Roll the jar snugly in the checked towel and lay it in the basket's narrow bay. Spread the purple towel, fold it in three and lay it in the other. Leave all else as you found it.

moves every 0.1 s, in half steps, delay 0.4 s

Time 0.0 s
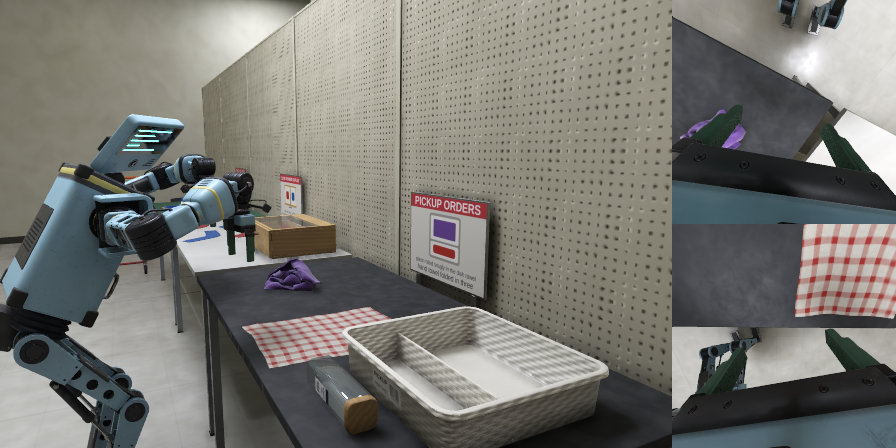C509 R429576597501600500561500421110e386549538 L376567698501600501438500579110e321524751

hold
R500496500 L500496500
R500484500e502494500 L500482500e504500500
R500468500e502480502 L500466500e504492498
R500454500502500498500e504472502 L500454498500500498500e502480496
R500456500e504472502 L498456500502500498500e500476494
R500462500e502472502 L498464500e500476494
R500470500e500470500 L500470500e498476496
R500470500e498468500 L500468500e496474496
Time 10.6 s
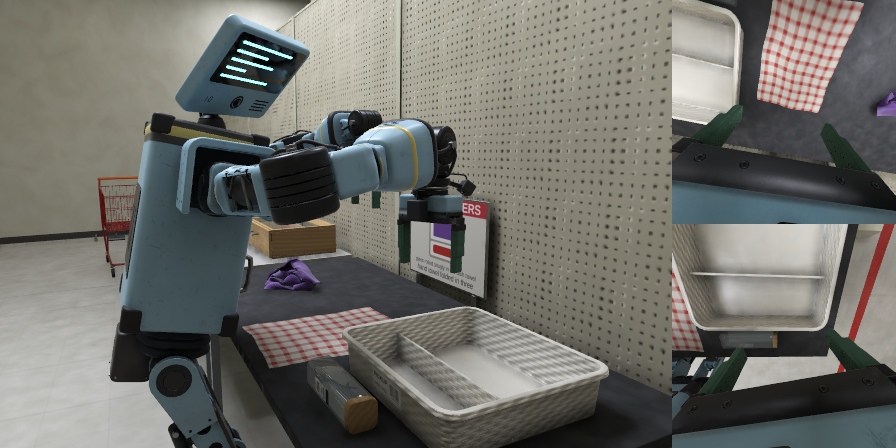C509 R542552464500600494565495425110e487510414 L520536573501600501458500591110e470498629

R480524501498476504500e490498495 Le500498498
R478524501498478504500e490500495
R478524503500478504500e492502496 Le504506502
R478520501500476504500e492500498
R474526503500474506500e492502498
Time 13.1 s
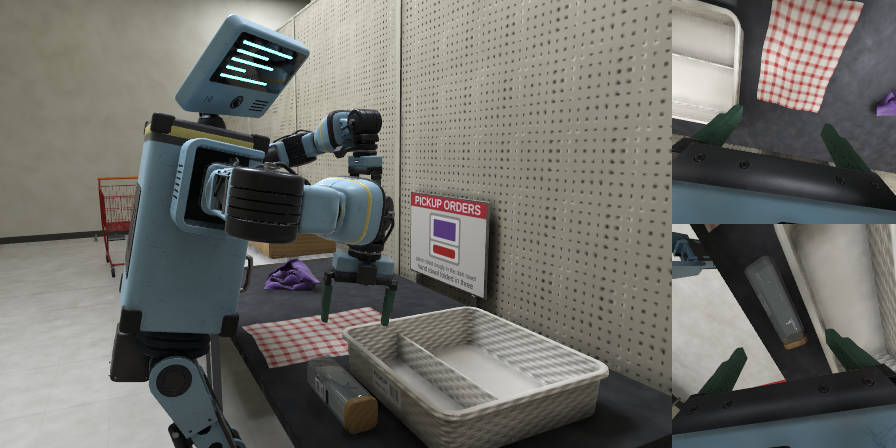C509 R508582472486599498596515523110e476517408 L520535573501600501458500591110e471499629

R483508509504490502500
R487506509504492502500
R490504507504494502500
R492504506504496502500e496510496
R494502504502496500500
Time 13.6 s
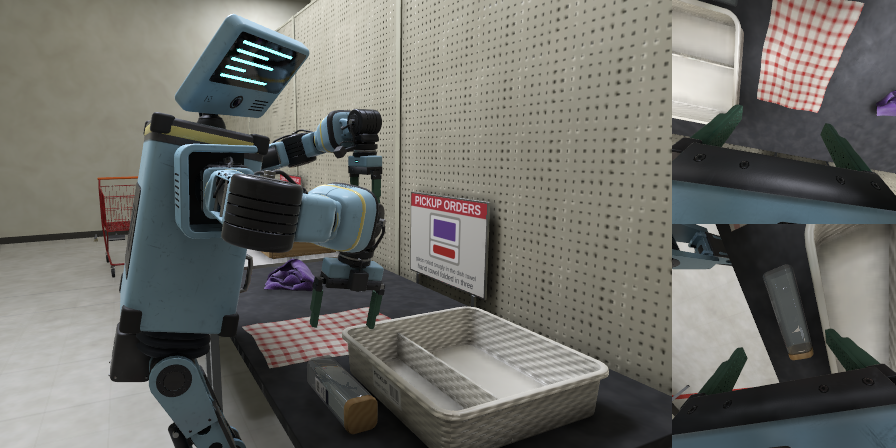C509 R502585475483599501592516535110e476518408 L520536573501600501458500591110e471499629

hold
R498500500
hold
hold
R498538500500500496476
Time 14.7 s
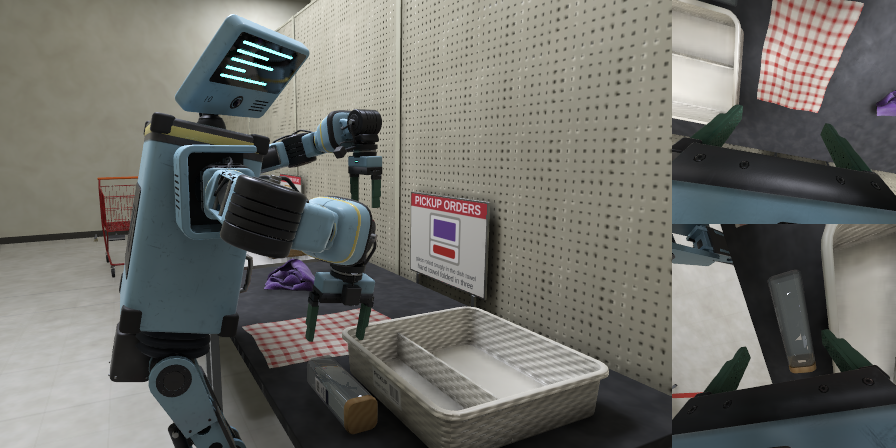C509 R500596477487599502591511540086e478520409 L520536573501600501458500591110e471499629

R500548500
R500540500
R500532498
R500518500
hold
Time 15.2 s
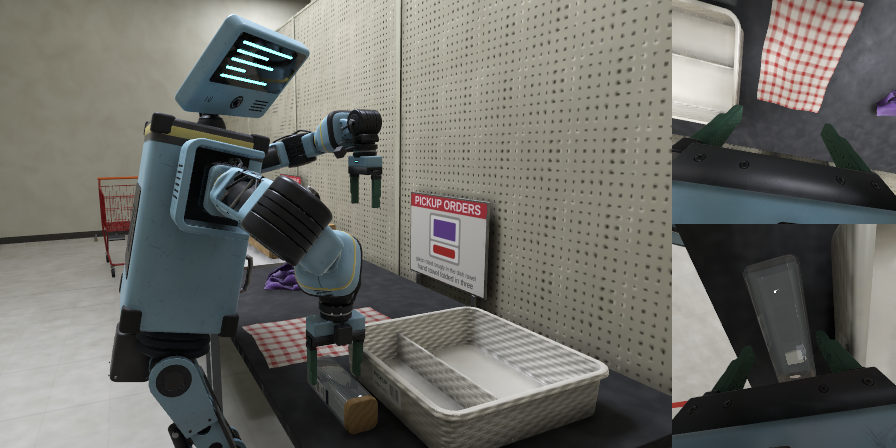C509 R500615478500600500591500541086e486523413 L520536573501600501458500591110e471499629

hold
R500500498500500500467
hold
hold
R498500500
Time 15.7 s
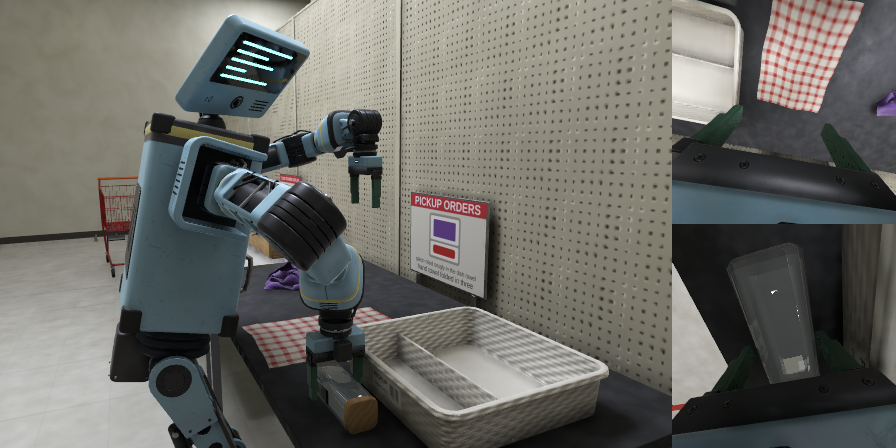C509 R500621478500600500591500541086e488524414 L520536573501600501458500591110e471499629

hold
hold
hold
hold
R494484508 L477520517500486500495e486494531
R487468517 L454542535500472500489e475496561
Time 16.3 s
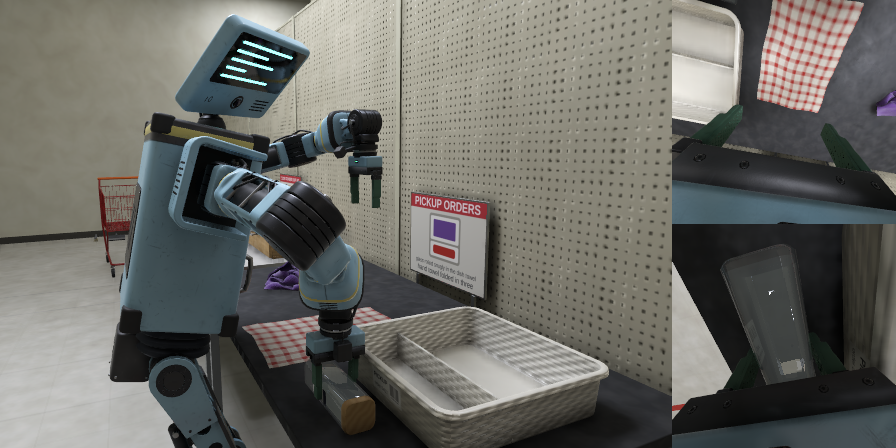C509 R500621477500600500591500541065e488524414 L520536573501600501458500591110e471499629

R485460521500500502500 L443548543500466500500
R485460521500500508500 L446548541500466500495
R485464523501500514500 L448548541500466502500
R484470529501500516500 L450550539498468502494
R482474539497500518500 L448550539498468502500
R477478553493500518500e571506550 L445550543500466500495
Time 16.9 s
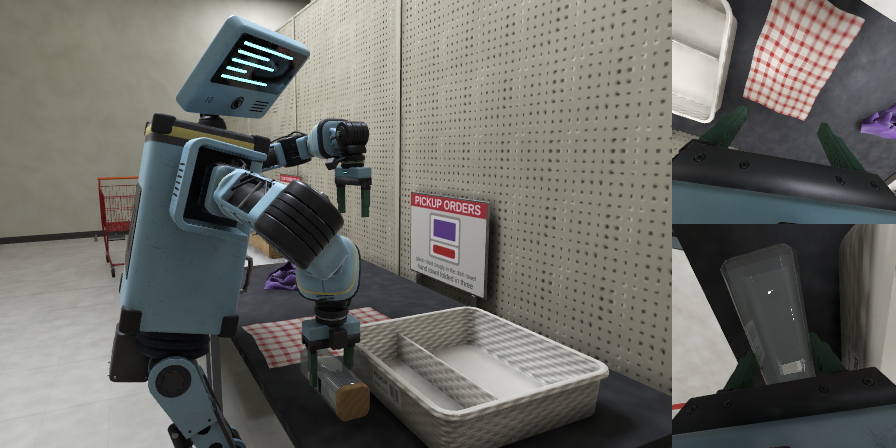C509 R497614481497600500591503541065e487523414 L509545581501600501438500578094e465500643

R472482567489500513500e592508575 L445550543500466500500
R468482576487500509500e599512598 L446548541500466502495
R465486580488498503500 L448548539500468502500
R465492580488498497500 L450548539500468502495
R466496578492500494500 L454542535500470500500
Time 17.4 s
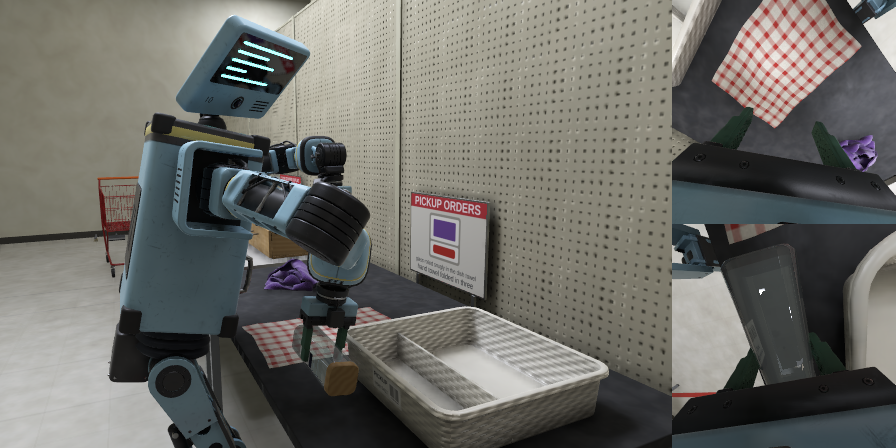C509 R491608494482598496590518540065e503525425 L494559592501600500416501555083e454507658

R466498578497500488500 L456538534500474500496
R468498576503498484500 L460536530500476500500
R468498576509498484500e526522610 L462534528500476500496
R470498576513500485500 L462534528500474502500
R472498575515500487500 L462534528500474502496
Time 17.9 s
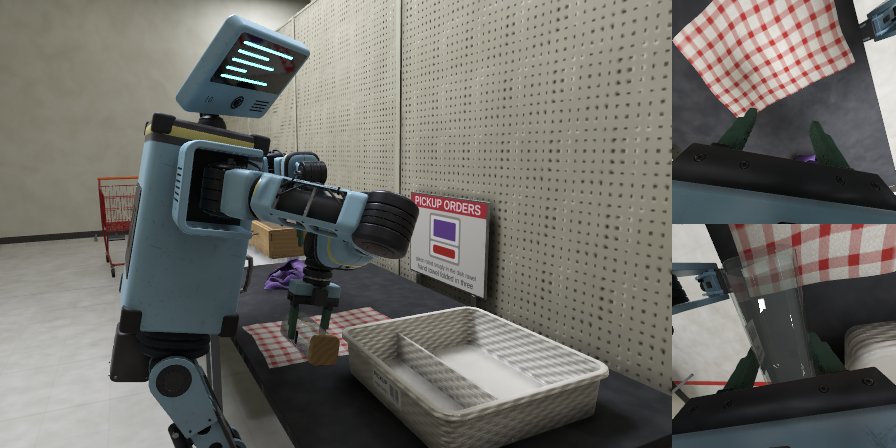C509 R481606517486598488591518539065e523532458 L481572602501600500404501528069e443514669

R474498571513500491500 L462536530500476500500e455512523
R480498569508500494500 L458540532500476500495
R496500570 L450546537500472500500
R514504575502500500500 L441554543500468500494
R539506584 L437556549500466500500
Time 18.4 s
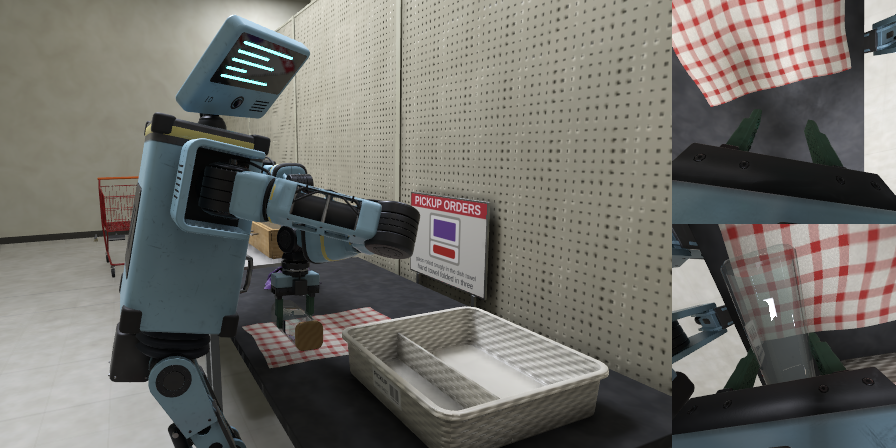C509 R473606538499600498592501540065e527539485 L470582610500600500400500504061e431519676

R557510585 L437556549500466500495
R566512580 L450546539500466502500
R564514570e496492530 L466532526500470502500
R561522556e497496526 L483516513502482500500
R554528545
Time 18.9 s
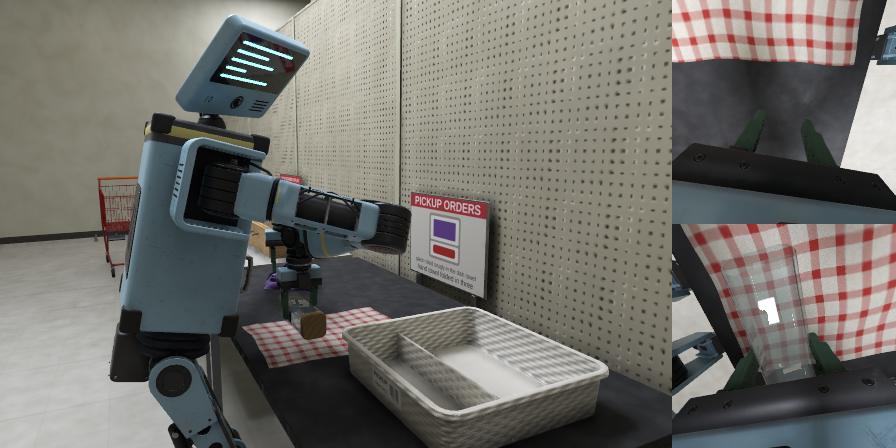C509 R480608559500600500592500540065e526539499 L454596622500600500403500474045e409526683

R542534532 L500500500
R531534524 L500500500
R515532511
R504528502500502498521
R500518498
